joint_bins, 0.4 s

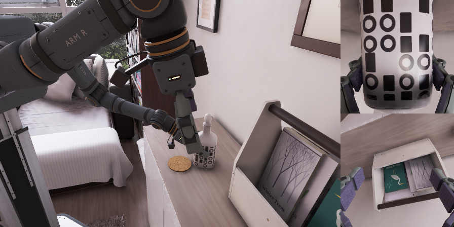R joints 88 -16 30 8 -103 -7, 698 -8 429, 22 20 -95, -44 89 9, 106. L joints -4 28 90 -2 -27 33, 601 421 76, 86 22 -46, -25 97 0, 87. Torso joints 757. Camera 822 -334 643, -41 78 -47, 88 47 1

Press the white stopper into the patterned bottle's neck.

108 133 150 128 140 97 255 128 128 128 128 128 128 177 128
